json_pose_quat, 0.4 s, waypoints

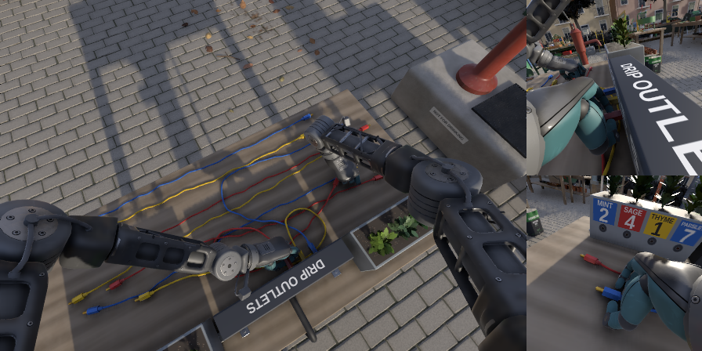R 506 -367 -3, 11 -37 -92, -96 -28 0, 14, tips 17 26 107, 17 68 108, 6 43 74, -10 40 66. L 259 -93 25, -30 -35 -88, -42 88 -21, 0, tips 15 -38 103, 18 -60 108, 7 -45 63, -10 -43 55. Base. Camera 217 -12 793, 39 -8 -92, -19 -98 0
{"right": {"position": [0.506, -0.367, -0.003], "rotation": [0.118, 0.784, -0.589, 0.159], "gripper": 0.014, "thumb": [0.017, 0.026, 0.107], "index": [0.017, 0.068, 0.108], "middle": [0.006, 0.043, 0.074], "ring": [-0.010, 0.040, 0.066]}, "left": {"position": [0.259, -0.093, 0.025], "rotation": [0.190, 0.193, -0.951, 0.147], "gripper": 0.000, "thumb": [0.015, -0.038, 0.103], "index": [0.018, -0.060, 0.108], "middle": [0.007, -0.045, 0.063], "ring": [-0.010, -0.043, 0.055]}, "base": [0.000, 0.000, 0.000]}

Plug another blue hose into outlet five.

{"right": {"position": [0.507, -0.367, -0.005], "rotation": [0.117, 0.784, -0.588, 0.159], "gripper": 0.010, "thumb": [0.017, 0.031, 0.106], "index": [0.018, 0.063, 0.107]}, "left": {"position": [0.263, -0.092, 0.025], "rotation": [0.189, 0.197, -0.950, 0.148], "thumb": [0.019, -0.054, 0.093], "index": [0.023, -0.038, 0.094], "middle": [0.007, -0.044, 0.063]}}
